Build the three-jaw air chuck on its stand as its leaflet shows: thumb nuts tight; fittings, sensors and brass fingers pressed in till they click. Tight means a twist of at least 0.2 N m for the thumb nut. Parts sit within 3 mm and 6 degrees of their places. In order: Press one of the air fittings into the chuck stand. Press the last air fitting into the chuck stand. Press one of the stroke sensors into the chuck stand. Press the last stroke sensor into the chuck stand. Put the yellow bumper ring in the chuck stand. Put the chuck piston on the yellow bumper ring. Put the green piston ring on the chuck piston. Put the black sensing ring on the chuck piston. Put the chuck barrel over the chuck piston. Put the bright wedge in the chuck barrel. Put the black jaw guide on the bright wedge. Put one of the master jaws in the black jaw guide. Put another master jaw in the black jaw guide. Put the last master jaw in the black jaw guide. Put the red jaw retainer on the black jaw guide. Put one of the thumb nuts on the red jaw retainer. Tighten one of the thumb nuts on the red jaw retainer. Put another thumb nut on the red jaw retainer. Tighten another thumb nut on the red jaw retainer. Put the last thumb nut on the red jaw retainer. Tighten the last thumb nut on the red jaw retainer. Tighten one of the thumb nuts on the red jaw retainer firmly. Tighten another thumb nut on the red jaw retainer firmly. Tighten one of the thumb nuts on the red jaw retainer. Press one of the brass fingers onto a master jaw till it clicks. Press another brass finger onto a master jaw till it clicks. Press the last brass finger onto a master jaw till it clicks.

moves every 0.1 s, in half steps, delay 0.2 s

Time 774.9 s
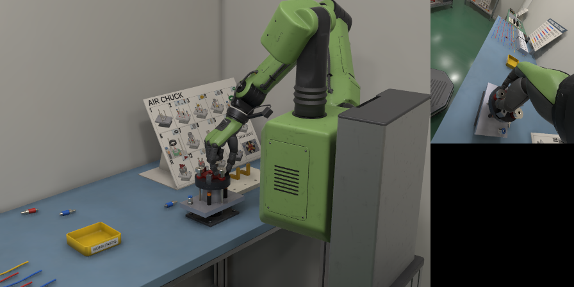C519 R500658652501600499416500445016t514526624i516568625m507545569r490542561e569560657

Rt487508500i512493500
Rt494508500i505492500
Rt502510500i498491499
Rt508511499i494489498
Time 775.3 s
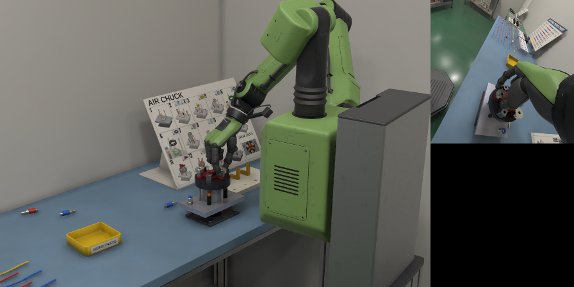C519 R500658652501600499416500445008t500531624i530563626m507545569r490542561e569560657

Rt509507500
Rt508505499i495493498
Rt509504499i495494497
Rt509505498i494494497
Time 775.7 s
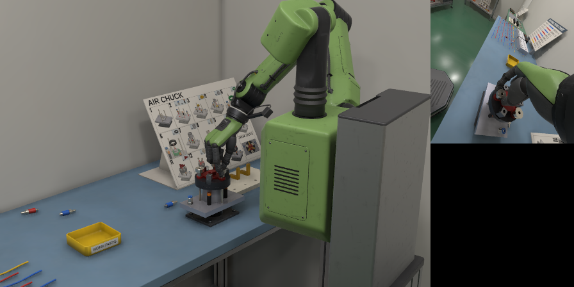C519 R500658652501600499416500445001t501536624i528558626m507545569r490542561e569560657

Rt510506498i494494497
Rt510506498i494493497
Rt510507498i494493497
Rt510508497i495491497
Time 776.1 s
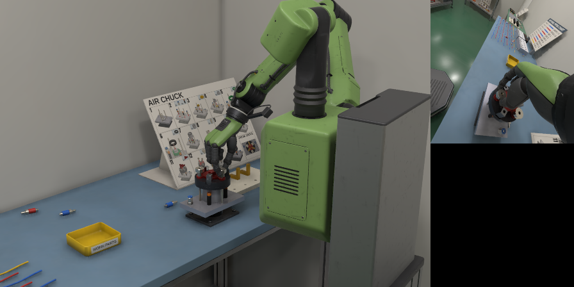C519 R500658652501600499416500445007t507532624i522563626m507545569r490542561e569560657

Ri496491497
Rt503499500i497500500
Rt502497500i499502500
Rt501495500i500504500
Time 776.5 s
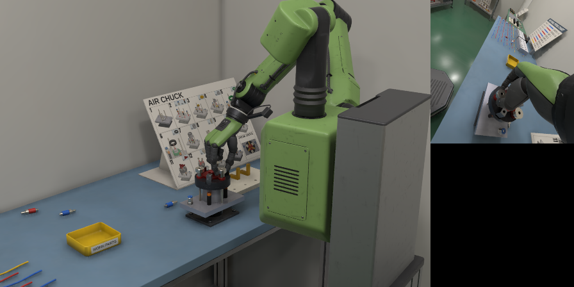C519 R500658652501600499416500445010t514530624i516565626m507545569r490542561e569560657

Rt498496500i502503500
Rt492499500i508501500
Rt486504500i512496500
Rt486507500i514493500
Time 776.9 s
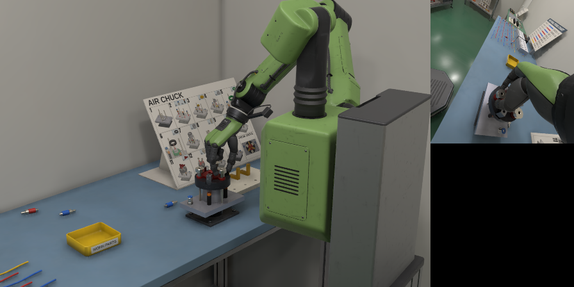C519 R500658652501600499416500445016t513526624i516569626m507545569r490542561e569560657

Rt491508499i508492499
Rt499509500i501492499
Rt505510499i495490498
Rt508510499i494490498
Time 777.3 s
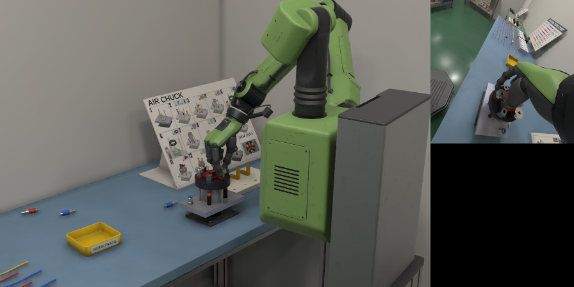C519 R500658652501600499416500445004t499534624i530560625m507545569r490542561e569560657

Rt508505499i495493498
Rt509504500
Rt510504499i495494497
Rt510505499i494494497
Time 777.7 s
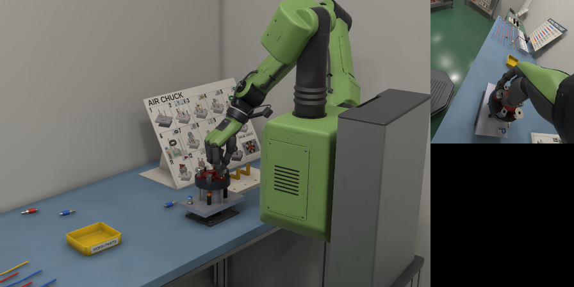C519 R500658652501600499416500445001t501536624i527559626m507545569r490542561e569560657

Rt511506498i494494497
Rt511507498i494493497
Rt510508497i495492497
Rt509508497i495491497
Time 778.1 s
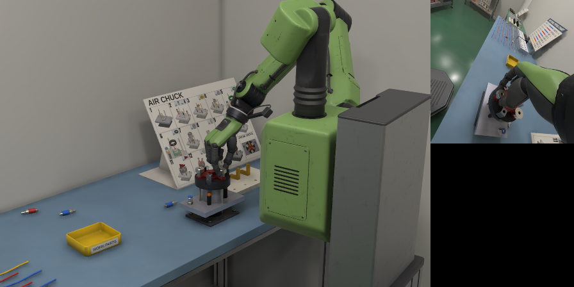C519 R500658652501600499416500445007t507532624i522563626m507545569r490542561e569560657

hold
Rt502498500i497501500
Rt501495500i500504500
Rt499495500i501504500
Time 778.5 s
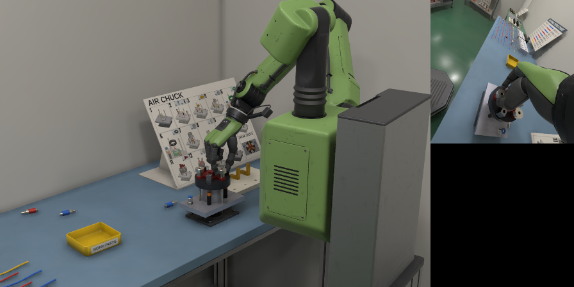C519 R500658652501600499416500445010t514530624i515565626m507545569r490542561e569560657

Rt495497500i506502500
R498502499t489502500i511498500
Rt485506500i513494500
Rt488508500i510492500
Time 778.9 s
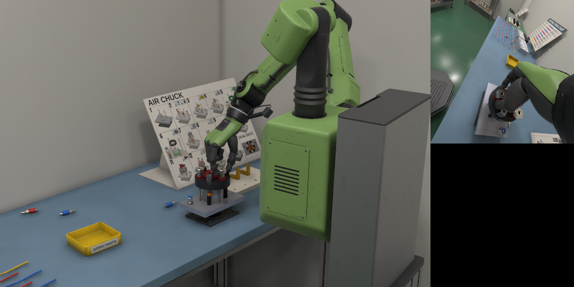C519 R500658652501600499416500445016t511526624i519569626m507545569r490542561e569560657

Rt496509499i504492499
Rt503510499i498491498
R500500500t508510498i494490497
Rt509506500i495493498
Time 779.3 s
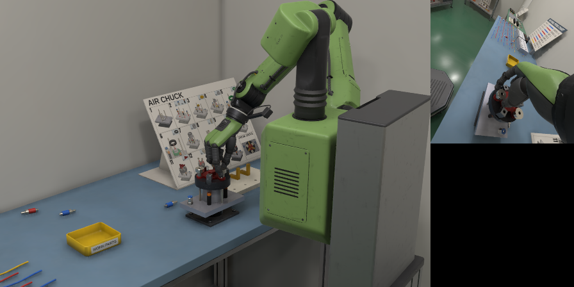C519 R500659652501600499416500445003t499534624i530560625m507545569r490542561e569560657

hold
Rt509505500i495494498
Rt510505499i495494498
Rt511505498i494494497
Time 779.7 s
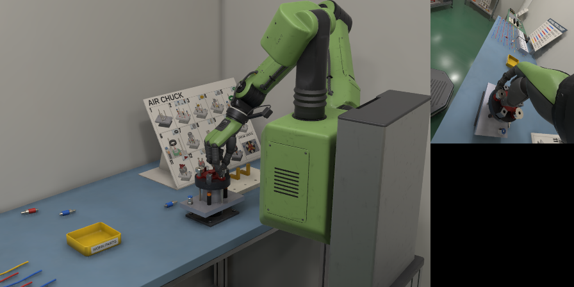C519 R500659652501600499416500445002t502535624i527559626m507545569r490542561e569560657

Rt511506497i494494497
Rt511507497i494493497
Rt510508497i495492497
Ri496491497
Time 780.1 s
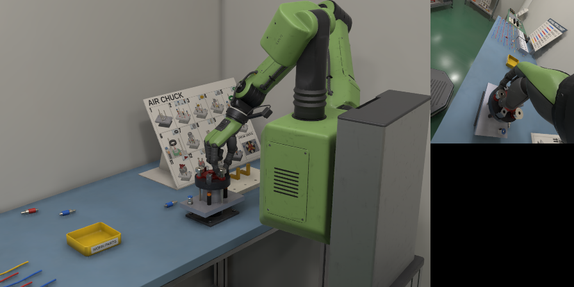C519 R500659652501600499416500445008t509531624i520563626m507545569r490542561e569560657

Rt504499500i497501500
Rt502496500i499504500
Rt501495500i500505500
Rt497497500i503503500
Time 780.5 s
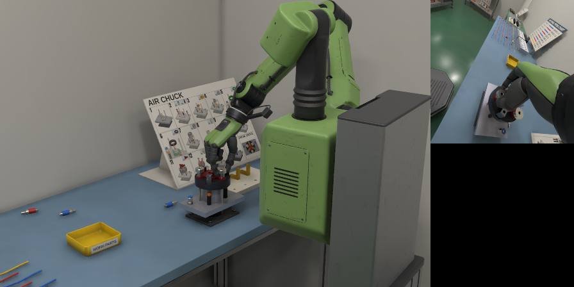C519 R500659652501600499416500445012t514528624i515566626m507545569r490542561e569560657

R500500500t490500500i508500500
Rt486505500i513495500
Rt486508500i513493500
Rt493509500i507492500
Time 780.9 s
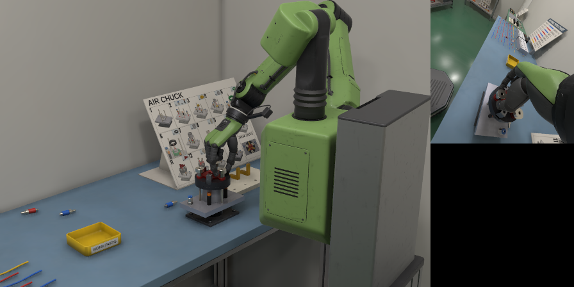C519 R500659652501600499416500445016t508526624i521568626m507545569r490542561e569560657

Rt501509499i500491499
Rt507510499i495489498
Rt508509498i494490497
Rt509505500i495494498
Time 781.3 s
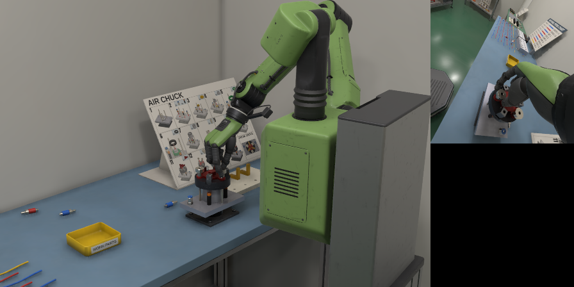C519 R500659652501600499416500445001t500536624i530558625m507545569r490542561e569560657

Ri495494498
Rt510505499i495495497
Rt510505498i494494497
Rt511506498i494494497
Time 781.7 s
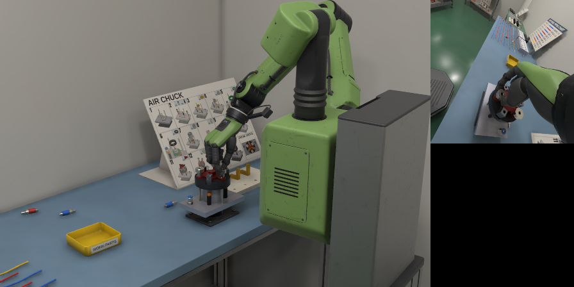C519 R500659652501600499416500445003t502535624i527559626m507545569r490542561e569560657

Rt511507497i494493497
Rt510508497i494492497
Rt509509497
hold
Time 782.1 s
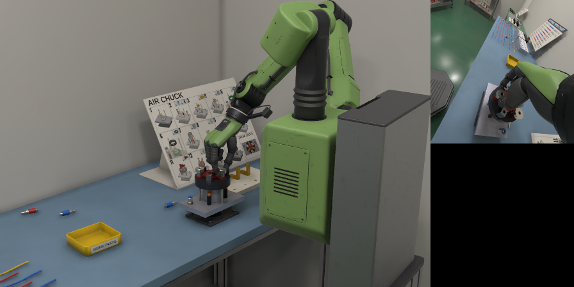C519 R500659652501600499416500445009t510531624i519564626m507545569r490542561e569560657

Rt502498500i498502500
Rt501495500i499505500
Rt499495500i501504500
Rt494498500i507502500
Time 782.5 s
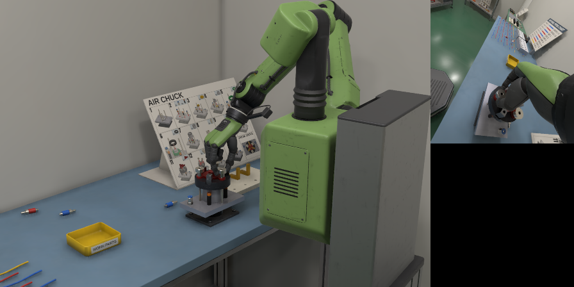C519 R500659652501600499416500445013t514528624i515566626m507545569r490542561e569560657

Rt488503500i512497500
Rt486507500i514494500
Rt490508500i509492500
Rt497509499i502492499
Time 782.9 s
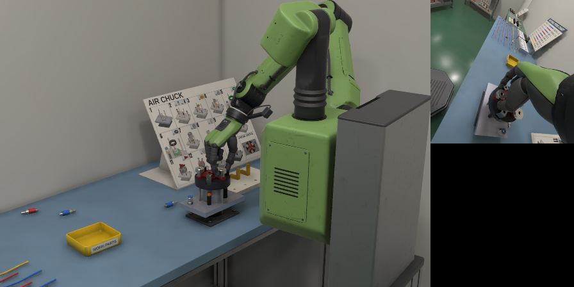C519 R500659652501600499416500445014t506527624i524567626m507545569r490542561e569560657

Rt504510499i496490498
Rt508510499i494490497
Rt509506500i495493498
Ri496494498
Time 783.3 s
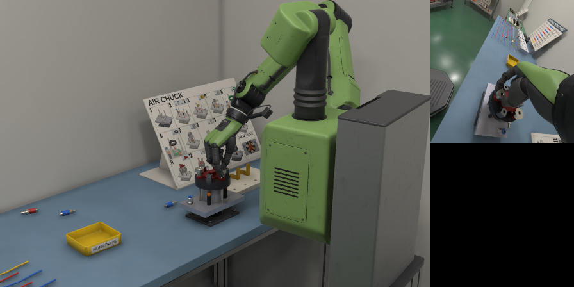C519 R500659652501600499416500445001t500536624i528558625m507545569r490542561e569560657

Rt509505499i495494498
Rt510505499i495494498
Rt511506498i494494497
Rt511507498i494494497
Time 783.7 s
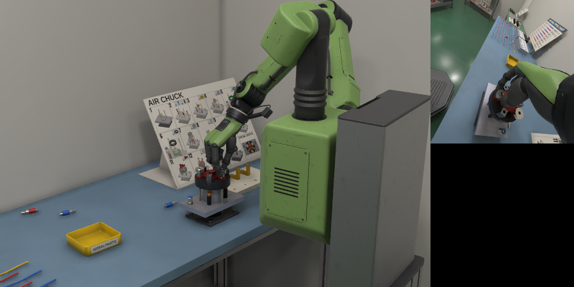C519 R500659652501600499416500445004t503534624i525560626m507545569r490542561e569560657

Rt511508497i494493497
Rt510509497i495492497
hold
Rt503499500i497501500
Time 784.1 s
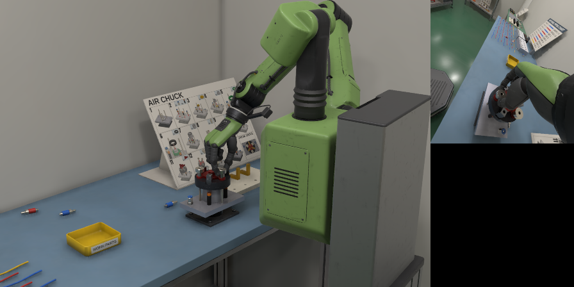C519 R500659652501600499416500445009t511530624i518564626m507545569r490542561e569560657

Rt502496500i499504500
Rt501495500i500504500
Rt496497500i504503500
Rt490501500i510499500
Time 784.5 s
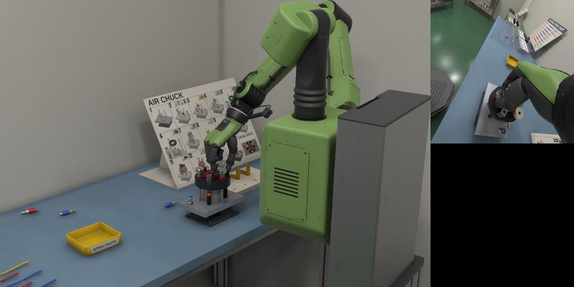C519 R500659652501600499416500445013t514528624i515567626m507545569r490542561e569560657

Rt485505500i513495500
Rt487508500i512493500
Rt494508499i505492499
Rt502510499i499491499
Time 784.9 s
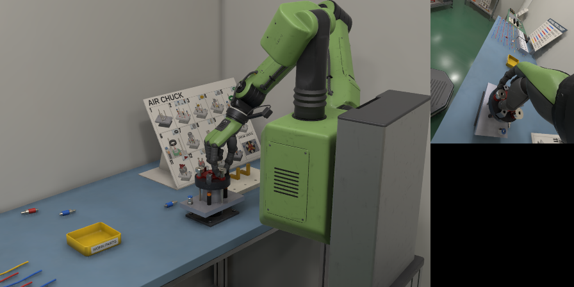C519 R500659652501600499416500445010t501530625i529564626m507545569r490542561e569560657

Rt507510499i494489498
Rt509507500
Ri495494498
Rt509505499
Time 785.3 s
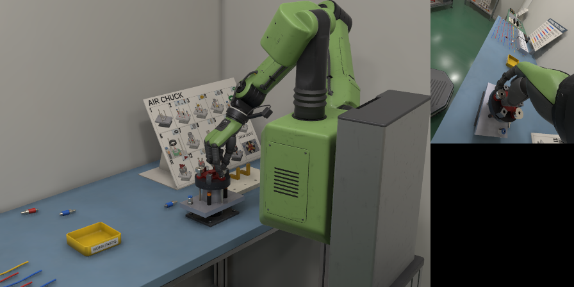C519 R500659652501600499416500445001t501536624i528558626m507545569r490542561e569560657

Rt510506498i495494497
Rt511505498i495494497
Rt511506498i494494497
Rt511507497i494493497
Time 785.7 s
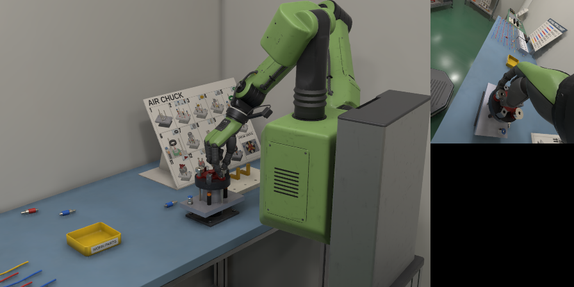C519 R500659652501600499416500445005t504533624i525561626m507545569r490542561e569560657

Rt510509497i494492497
Rt509509497
Rt504499500i497500500
Rt502497500i499503500
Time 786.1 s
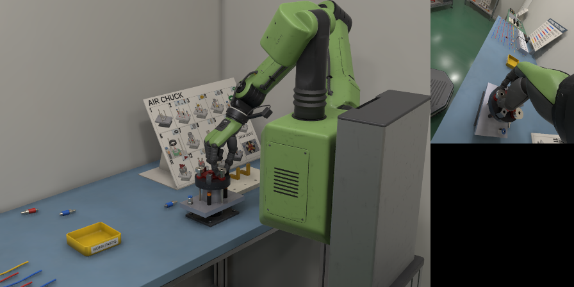C519 R500659652501600499416500445010t512530624i517564626m507545569r490542561e569560657

Rt501495500i499505500
Rt498497500i502503500
Rt492499500i507501500
Rt486504500i512496500
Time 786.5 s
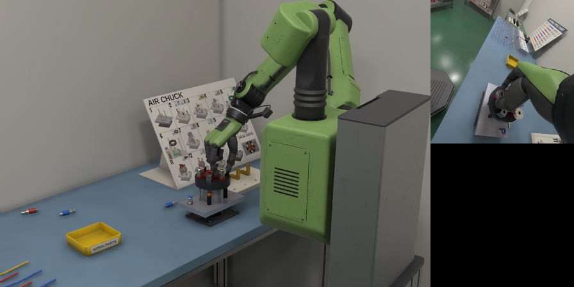C519 R500659652501600499416500445016t514526624i516568626m507545569r490542561e569560657

Rt486507500i513493500
Rt491508500i508492500
Rt499509499i501492499
Rt506510499i496490498
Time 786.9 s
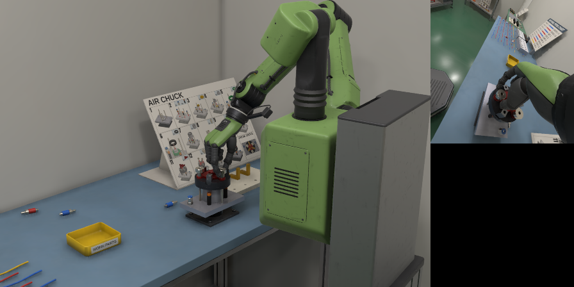C519 R500659652501600499416500445010t501530624i529564626m507545569r490542561e569560657

Rt508510499i494490497
Rt509506500i496493498
Ri495494498
Rt509505499
Rt510505498i494494497
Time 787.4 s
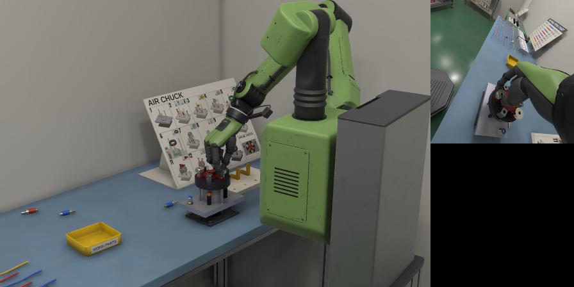C519 R500659652501600499416500445002t502535624i528559626m507545569r490542561e569560657

Rt511505498i494494497
Rt512506498i494494497
Rt511508497i494492497
Rt510509497i495491497
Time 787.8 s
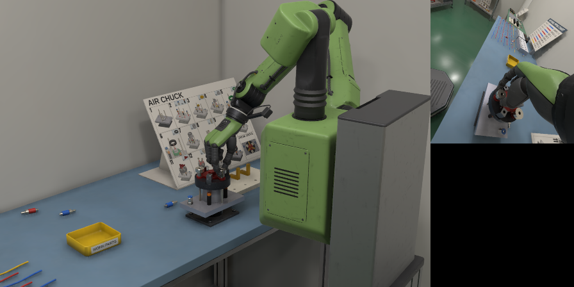C519 R500659652501600499416500445007t506532624i522562626m507545569r490542561e569560657

Rt508510497
Rt503498500i498501500
Rt501495500i500504500
Rt499495500i501504500
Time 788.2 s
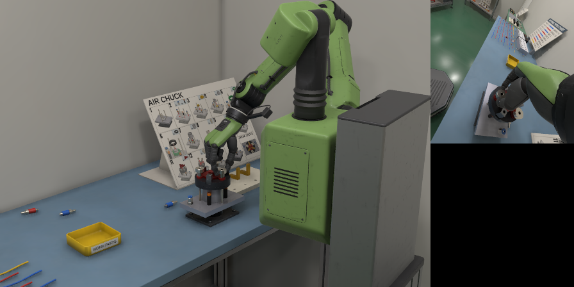C519 R500659652501600499416500445010t513530624i516564626m507545569r490542561e569560657

Rt494498500i505502500
Rt489502500i511499500
Rt486507500i514494500
Rt489508500i511493500
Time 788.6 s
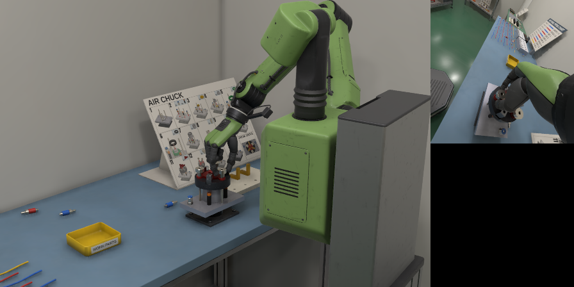C519 R500659652501600499416500445016t513525624i517568626m507545569r490542561e569560657

Rt496509499i504492499
Rt503510499i497491498
Rt508510499i494489498
Rt509506500i495493498
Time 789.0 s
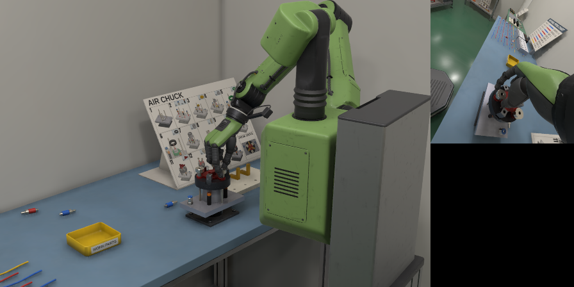C519 R500659652501600499416500445005t499533624i531561626m507545569r490542561e569560657

Ri495494498
R500502500t509505499
Rt510505498i495494497
Rt511505498i494494497
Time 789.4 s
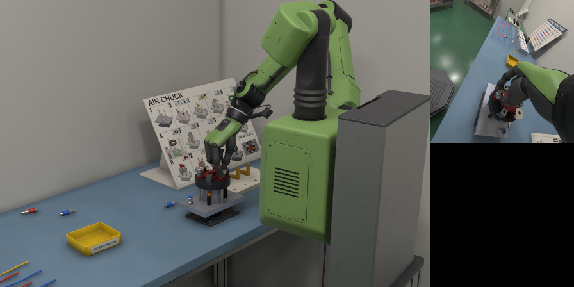C519 R500658652501600499416500445002t502535624i527559626m507545569r490542561e569560657

Rt511506498i493494497
Rt511507498i493493498
Rt511509497i495492497
Ri497491497
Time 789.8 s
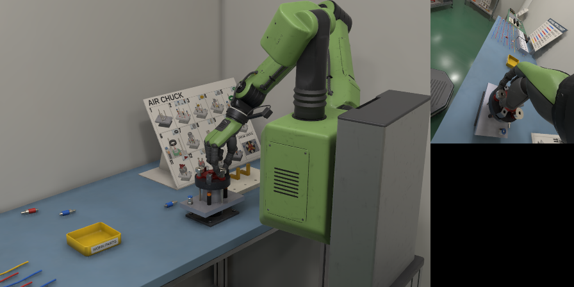C519 R500659652501600499416500445007t506532624i522563626m507545569r490542561e569560657

Rt503499500i498500500
Rt501496500i499503500
Rt500495500i500504500
Rt497497500i503503500
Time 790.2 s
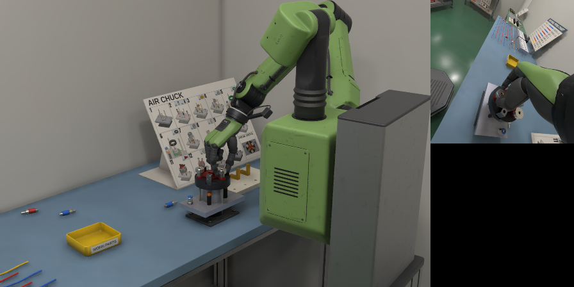C519 R500659652501600499416500445011t514529624i515565626m507545569r490542561e569560657

Rt491500500i509500500
Rt486505500i513496500
Rt486508500i512493500
Rt493508499i507492499
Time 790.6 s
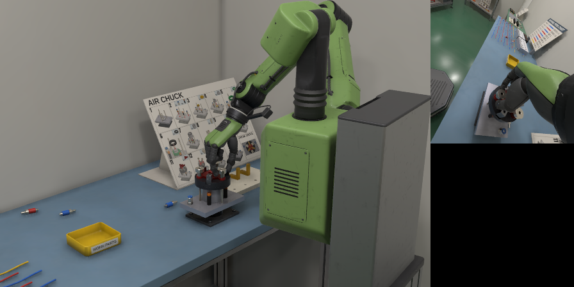C519 R500659652501600499416500445016t511526624i519568626m507545569r490542561e569560657

Rt501509499i500491499
Rt507510499i495490498
Rt508509499i494490498
Rt508506500i495494498
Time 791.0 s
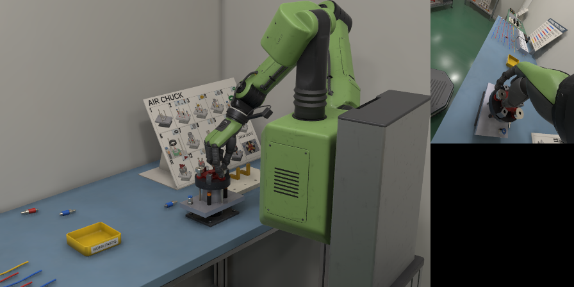C519 R500659652501600499416500445003t499535624i530560625m507545569r490542561e569560657

Rt508505499
Rt509505499i495494497
Rt510505498i494494497
Rt511506498i493494497
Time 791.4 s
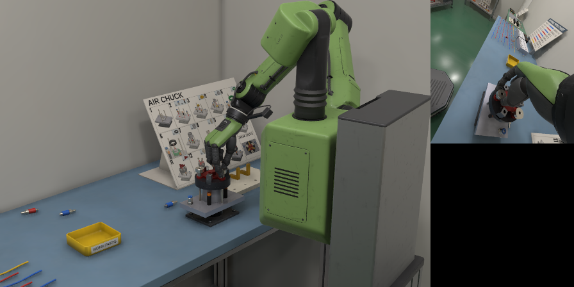C519 R500659652501600499416500445003t503535624i527560626m507545569r490542561e569560657

Rt511507498i493493497
Rt511508497i494492497
Rt510509497i496491497
hold
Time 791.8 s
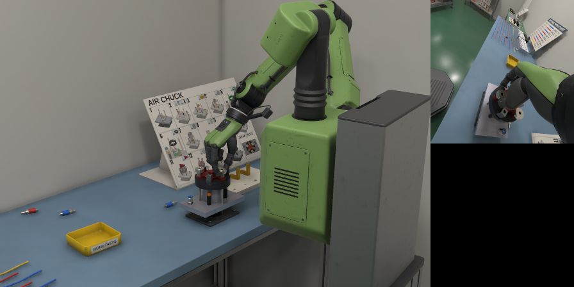C519 R500659652501600499416500445009t509531624i519564626m507545569r490542561e569560657

Rt502498500i499502500
Rt500495500i500505500
Rt498495500i501504500
Rt493498500i506502500
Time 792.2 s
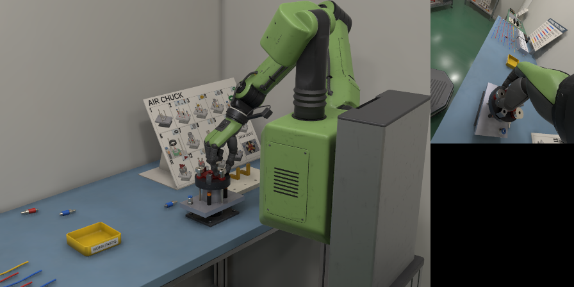C519 R500659652501600499416500445013t514528624i515567626m507545569r490542561e569560657

Rt488503500i512497500
Rt486507500i514493500
Rt490508500i510492500
Rt497509499i502492499
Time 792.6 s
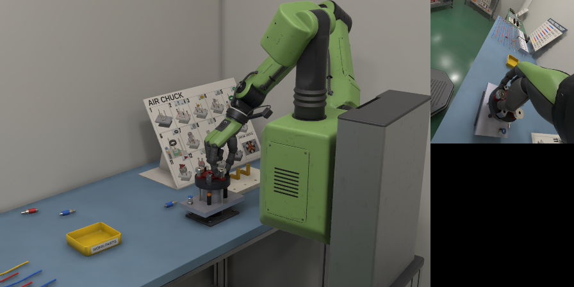C519 R500659652501600499416500445012t503528624i527566626m507545569r490542561e569560657

Rt504510499i496490498
Rt508510499i494490497
Rt509506500i495493498
hold
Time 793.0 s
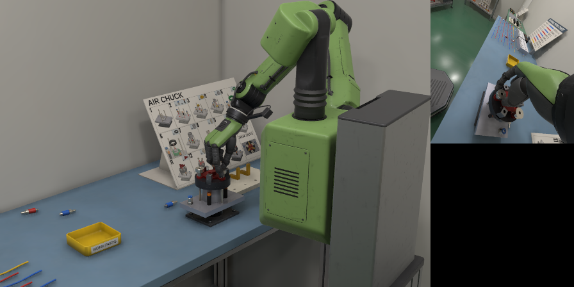C519 R500659652501600499416500445001t501536624i528558625m507545569r490542561e569560657

Rt509505499i495494498
Rt510505498i495494497
Rt511505498i494494497
Rt511506498i493493497
Rt511508497i494493497
